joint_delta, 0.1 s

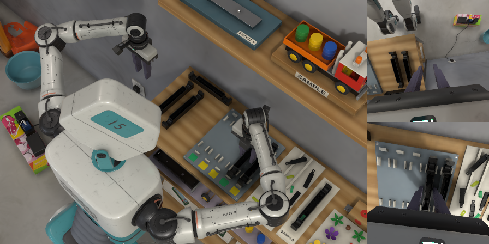R joints 96 41 -95 96 94 -89 53, 486 -195 30, 0 0 -100, 3 -100 0, 34. L joints 106 56 -89 104 103 -102 50, 439 276 131, 0 0 -100, -2 100 0, 36. Torso joints 246. Base. Camera -254 -656 1734, 35 37 -86, 70 -71 -2

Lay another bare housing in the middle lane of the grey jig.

R503500502500503495500500 B500500500
